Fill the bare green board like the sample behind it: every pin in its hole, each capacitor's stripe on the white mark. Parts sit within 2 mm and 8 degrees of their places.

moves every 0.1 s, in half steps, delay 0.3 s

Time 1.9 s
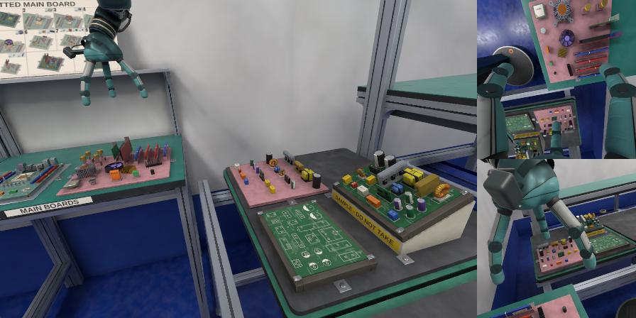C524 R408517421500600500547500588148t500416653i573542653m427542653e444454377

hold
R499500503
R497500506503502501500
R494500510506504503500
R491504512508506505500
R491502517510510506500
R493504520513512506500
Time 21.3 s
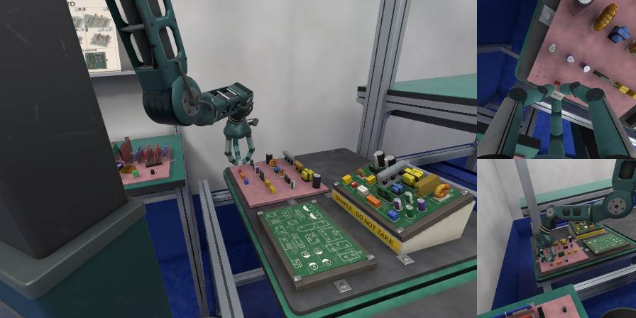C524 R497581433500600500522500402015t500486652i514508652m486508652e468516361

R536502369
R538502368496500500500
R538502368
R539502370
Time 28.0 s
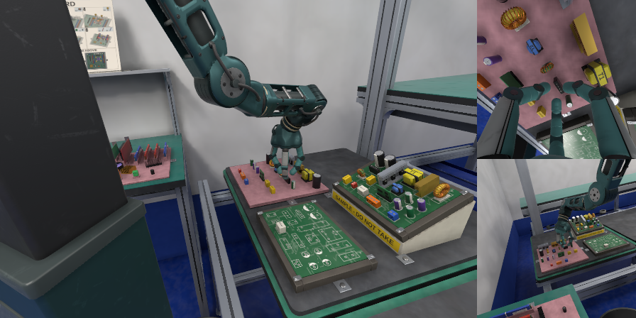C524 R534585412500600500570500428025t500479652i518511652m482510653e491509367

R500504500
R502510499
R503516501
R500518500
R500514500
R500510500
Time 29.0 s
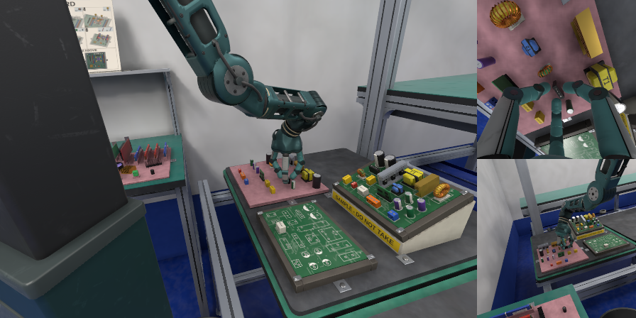C524 R534589412500600500570500428025t500479652i518511652m482510653e493508368

hold
Rt500505500i496498500m505497500
Rt500505500i496498500m505497500
Rt500505500i496498500m505497500
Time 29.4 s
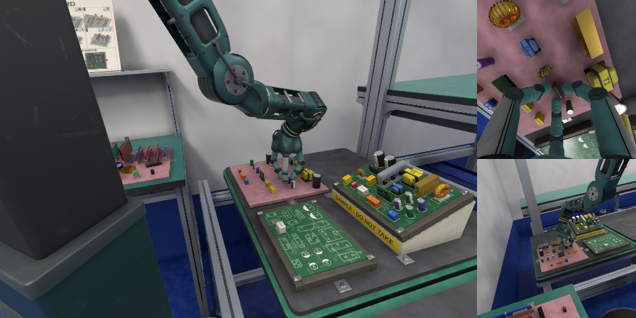C524 R534589412500600500570500428021t500482653i517510652m484509653e493508368

Rt500505500i496497500m505497500
Rt500506500i500500499m501500500
Rt500506499i500500499m500500499
Rt500503499i497498499m503499499
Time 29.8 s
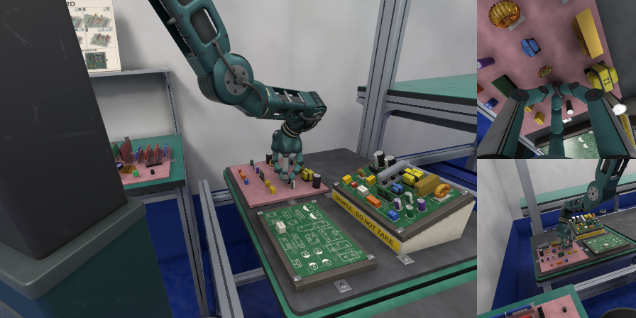C524 R534589412500600500570500428011t500487653i514508653m489506653e493508368

Rt500503498i491495497m507496497
Rt500505496i487493494m511494494
Rt500508495i485492492m512493493
R500498500
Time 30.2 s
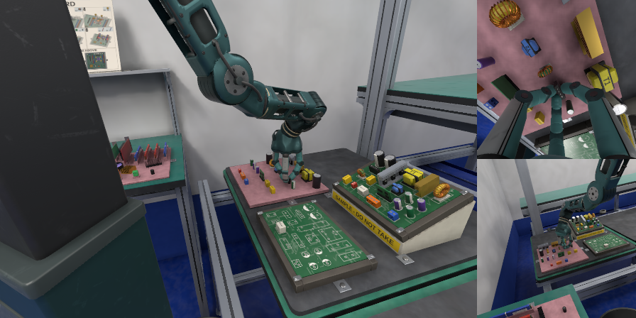C524 R534589412500600500570500428008t500491653i515508653m490506653e493508368

R500494500m510495494
R500490500i487492493m511494494
R500486500
R500488500
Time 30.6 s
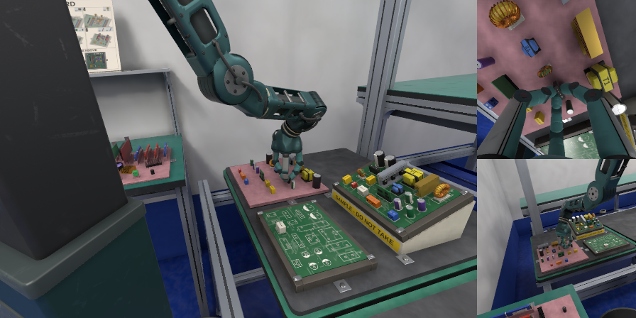C524 R534589412500600500570500428005t500492652i514508653m493504652e493508368

R497494499
hold
R500500500
hold
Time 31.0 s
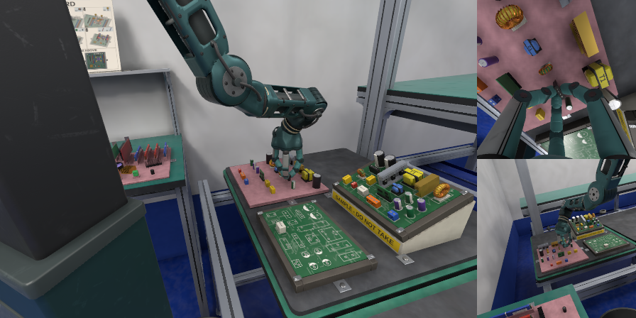C524 R534586412500600500570500428005t500492652i514508653m493504652e492509367

R502496499500498500500
R500488496500494500500
R499478489503478496500
R498470479508458489500
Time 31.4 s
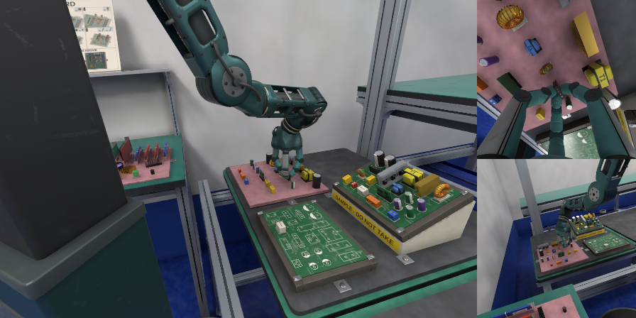C524 R534586412500600500570500428005t500492652i514508653m493504652e492509367

R498472465512436476500
R499484454516416460500
R497494450510406454500
R497498450498404456500
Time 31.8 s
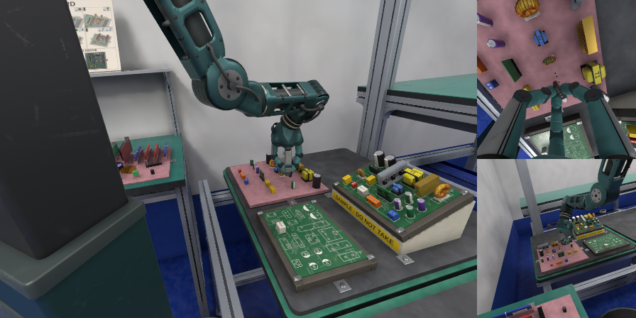C524 R534581409506600505584498446005t500492652i514508653m493504652e490510365

R499500451484406461500
R500502453475406465500
R501502454468406474500
R503500453463406481500
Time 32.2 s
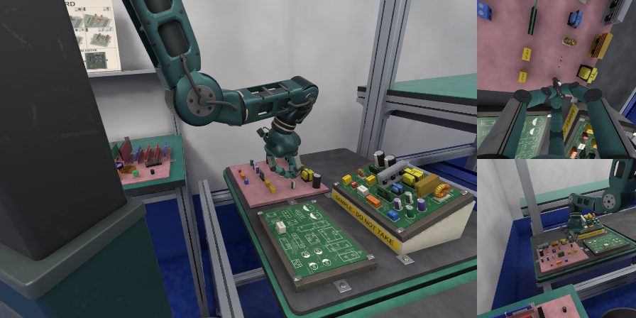C524 R534579399528594521595470510005t500492652i514508653m493504652e478515357

R505498453460406487500
R503500453460406496500
R504500455461404507500
R506500454462402517500
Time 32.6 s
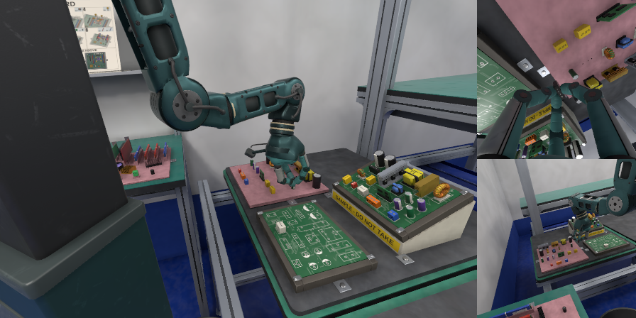C524 R535579388530593520559465573005t500492652i514508653m493504652e472516355

R506500454468402525500
R505502453476402528500
R504508455485410523500
R500516462494424514500
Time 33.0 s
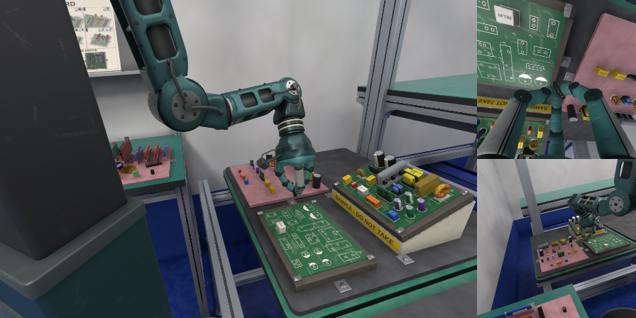C524 R535579378512599509495491600005t500492652i514508653m493504652e471516355

R500518473498444505500
R499514485500468500500
R499510494500486500500
R499510498
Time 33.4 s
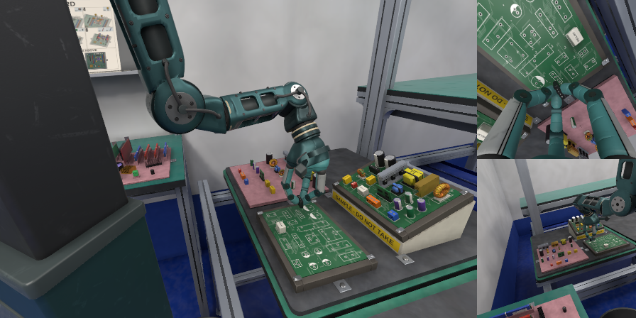C524 R535582369493600501439495579005t500492652i514508653m493504652e470517353

hold
hold
hold
R498500501
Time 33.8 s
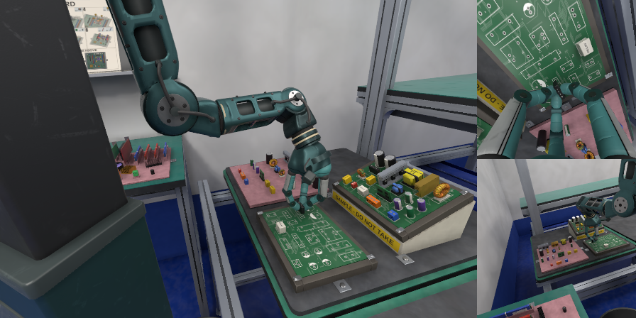C524 R535584367493600501431495573005t500492652i514508653m493504652e468517351

hold
hold
hold
R500502500501500497500
R500504500
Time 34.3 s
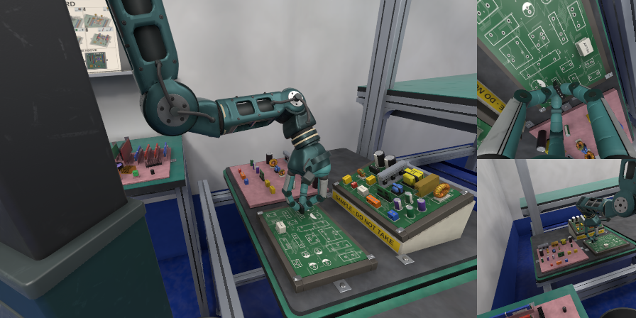C524 R535584368493600501432495573005t500492652i514508653m493504652e468517351

R500506500501500497500
R500504500
R500504500
R500504500
hold
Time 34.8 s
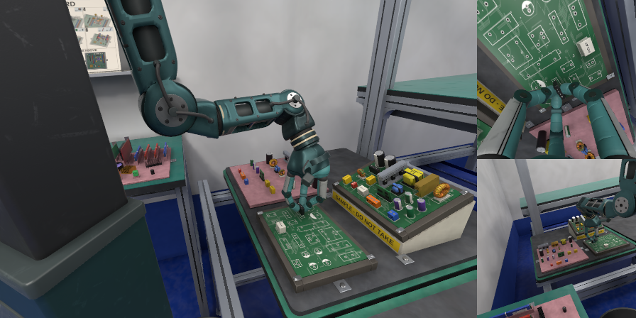C524 R535585368495600501431496573005t500492652i514508653m493504652e467517351

R500502500
hold
hold
R500502500
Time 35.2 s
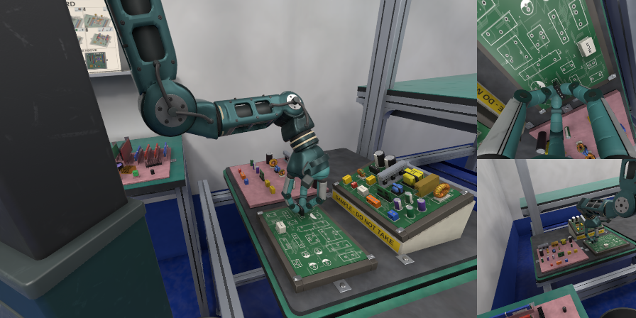C524 R535586368495600501432496573005t500492652i514508653m493504652e467517351

R500504500m510494494
R500504500t500503498i491495495m505497496
Rt500494500i499499498m496502499
Rt500488501i504502499m489506500
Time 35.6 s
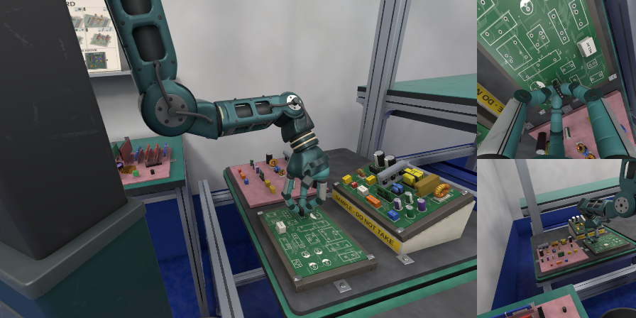C524 R535586368495600501431496573005t500492652i514508653m493504652e467517351

Rt500487501i504503499m489507501
Rt500490501i505503500m490506501
Rt500497500i502501500m496502501
hold
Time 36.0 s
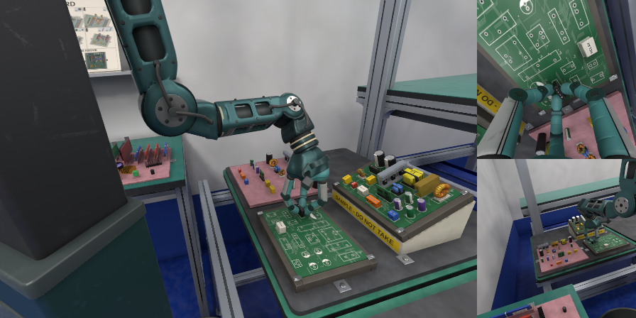C524 R535587368495600501431496573016t500484652i515509652m487507651e467517351

hold
Rt500501500
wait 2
R500494500
R499484503500498500500
R494472510500494500500
R486464521500490500500t500502500i498499500m503498500
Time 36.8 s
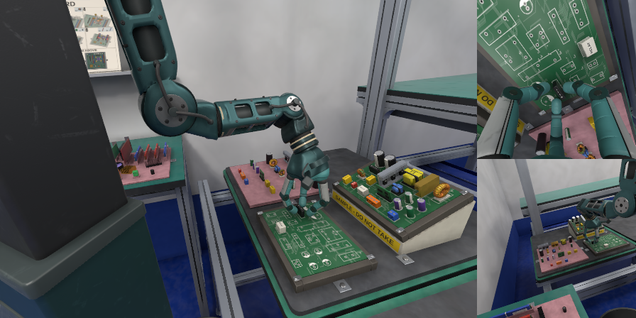C524 R535587368495600501432496573026t500479652i518511652m481511653e467517351

R472470546502480499500t500501500i499499500m502499499
R456482572502468499500t500505498i494497498m507496497
R445492594502458499500t500503500i498499500m502499500
R438498606501452497500t500502499i497499499m503498499
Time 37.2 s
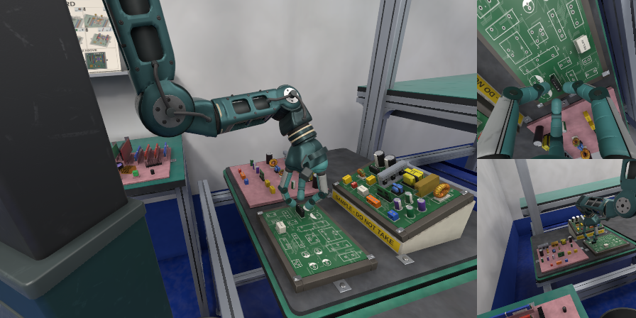C524 R534581370495600501429496570025t500479652i518510652m482510653e466517351

R433500611501450497500t500499501i501500501m499501501
R432500612504450498500t500501500i498499500m502499500
R434500613504448498500t500504499i494497498m505497498
R434502613502448499500t500500501i499500500m500500501
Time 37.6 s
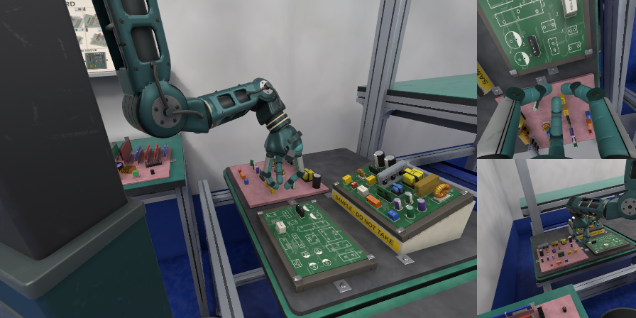C524 R523579388497600500412497547017t500483652i515509651m486508652e463517350

R434506613502450499500i502501501m497501501
R435512610502452499500t500498501
R445522594502458499500
R458530571500468500500
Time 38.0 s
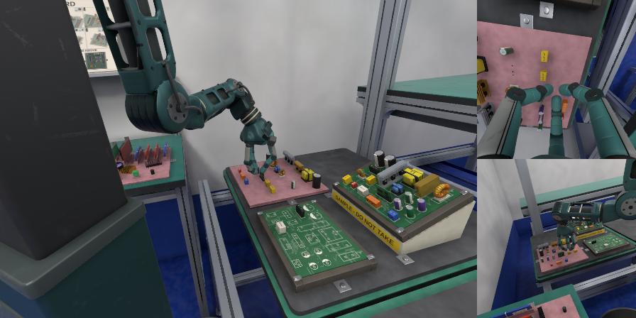C524 R509579412499600500401499511011t500485651i512507651m489506651e464517354

R474526545501480502500
R487516523503490501500
R496510506503496501500
R500508500
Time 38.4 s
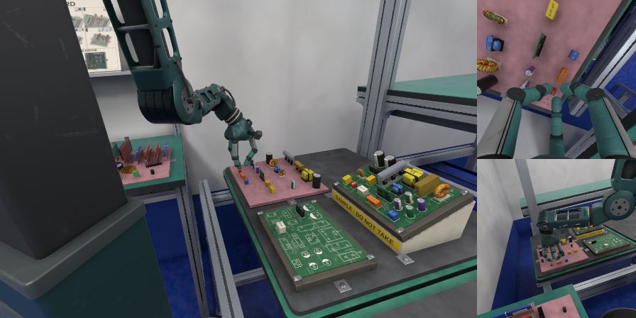C524 R497583432500600499402500480018t500483652i515508652m485509652e464515365

hold
R501502502500500500500
hold
R500500500
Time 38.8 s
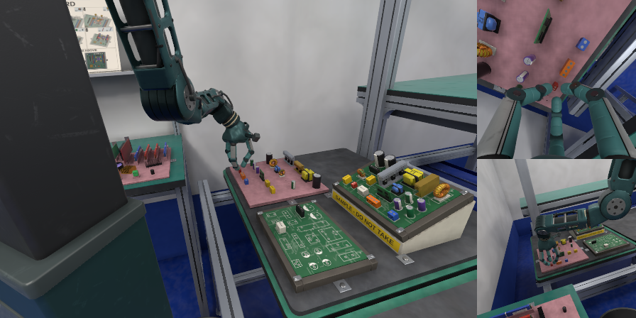C524 R495586435500600500403500476018t500483652i515509652m485509652e464515367

hold
hold
R500504500500498500500
R503510501
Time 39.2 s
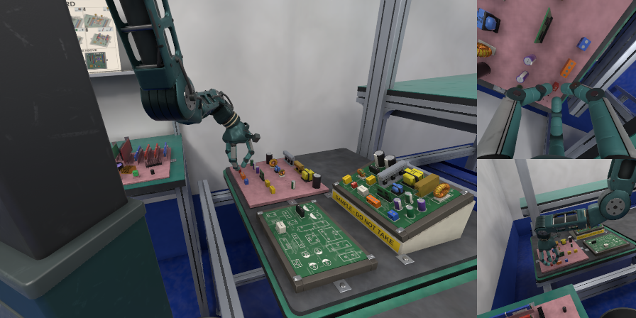C524 R495586435500600500403500476018t500483652i515509652m485509652e465515367

R503514501500498500500
R501516502
R501514502
R500508500
R500504500
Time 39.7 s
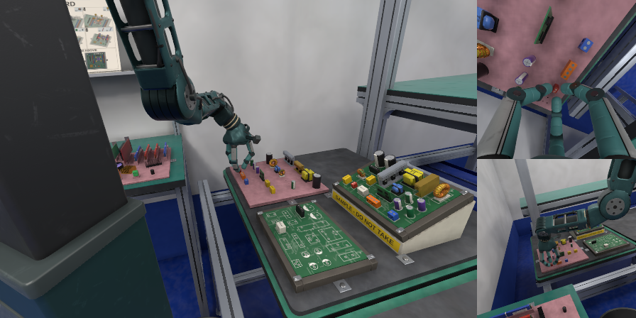C524 R495588435500600500403500474018t500483652i515509652m485509652e465515367

hold
hold
Rt500503500i498499500m502499500
Rt500505500i496498500m504498500
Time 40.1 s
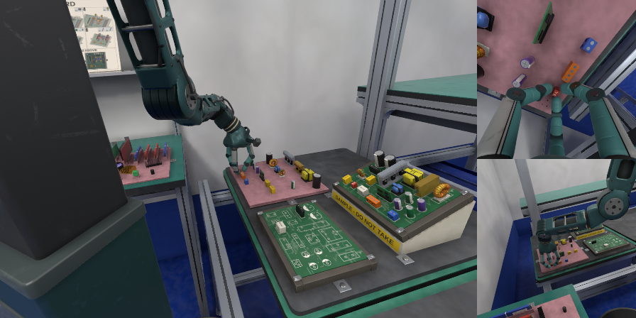C524 R495590435500600500403500474018t500483652i515509652m485509652e465515368

Rt500505500
Rt500505500i496498500m504498500
Rt500501499i499499499m501499499
Rt500504498i495497497m506497497
Rt500507496i491495494m510494494
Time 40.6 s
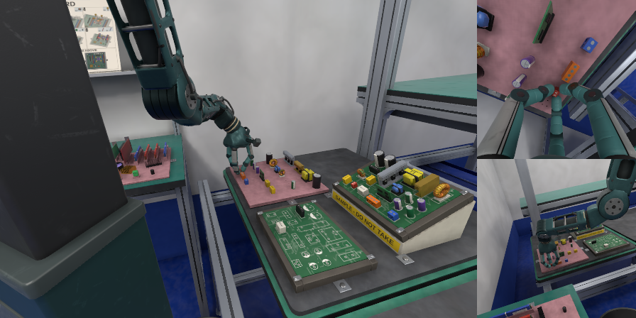C524 R495590435500600500403500474011t500487653i512507653m487507653e465515368

Rt500509496i489494494m511494494
hold
R500496500t500508496
R500492500
R500488500
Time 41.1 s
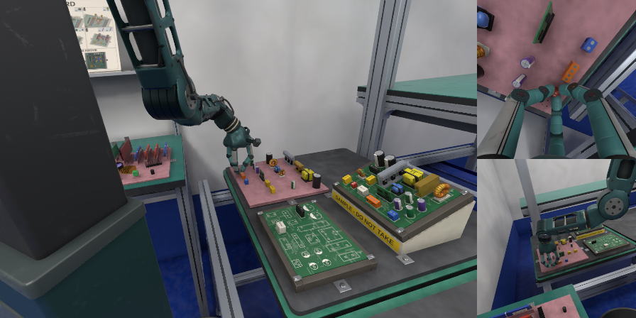C524 R495590435500600500403500474009t500488652i511507652m489506652e465515368

R500486500
R500490500
hold
hold
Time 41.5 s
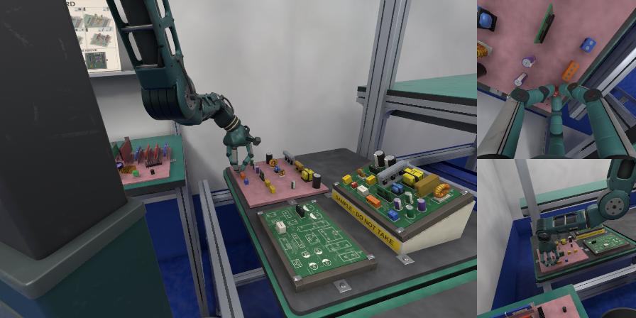C524 R495589435500600500403500474009t500488652i511506652m489506652e465515368

R501494497500506500500
R503486492500514500500
R506478481500534500500
R509478469500558500500
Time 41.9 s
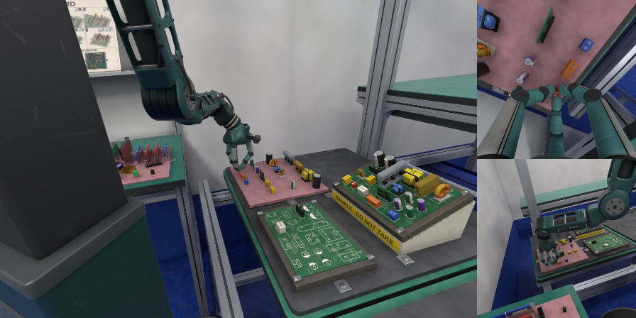C524 R495587435500600500403500474009t500488652i511506652m489506652e465515367

R513486455500580500500
R515494447503594501500
R515498447508600498500
R515500445516604496500
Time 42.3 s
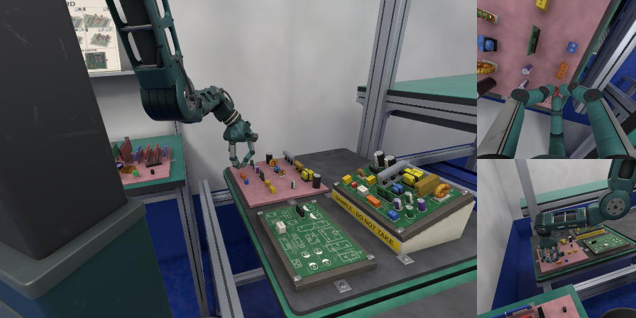C524 R497583431500600501400500499009t500488652i511506652m489506652e465515367

R515502443525604496500
R516500440531602495500
R515500441533602499500
R515500443533602503500
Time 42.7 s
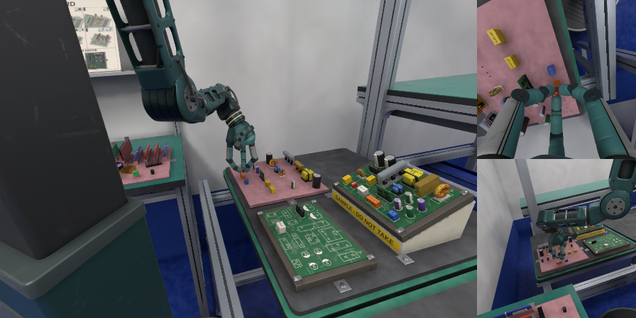C524 R500583420503600507424498565009t500488652i511506652m489506652e466515365

R516502444529600508500
R516502444526598511500
R516500444523598515500
R516500444521598519500
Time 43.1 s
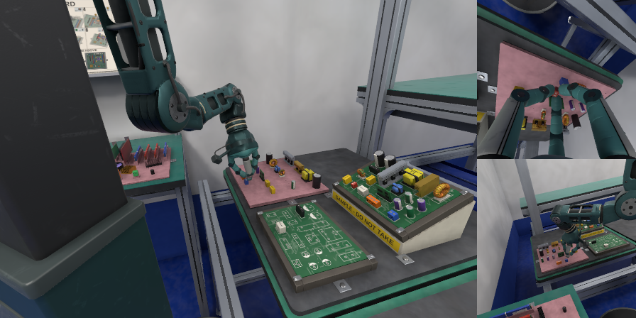C524 R503583408516596524489477597009t500488652i511506652m489506652e463517352

R515500447520598521500
R515500447520598521500
R517500446519598519500
R516500444515598521500
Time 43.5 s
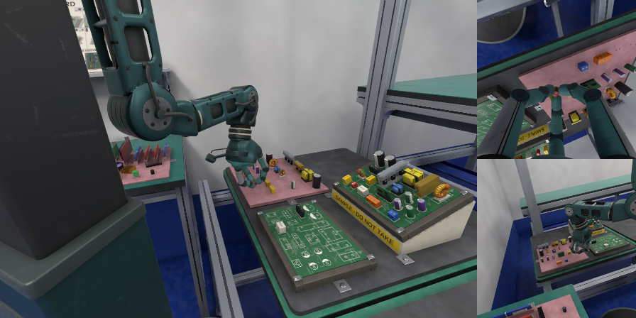C524 R507583396524593526558464573009t500488652i511506652m489506652e458517345

R517498446514598522500
R517500446511598526500
R517500446507600528500
R519500445502600530500
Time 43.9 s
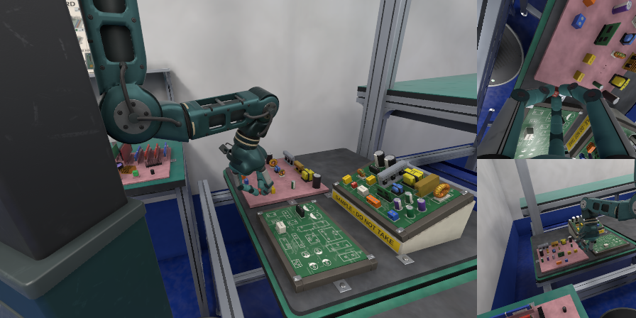C524 R510583384527594520595471509009t500488652i511506652m489506652e453517344

R520500447497600533500
R518502448495600534500
R515504454496588527500i491494495
R509508461498572517500
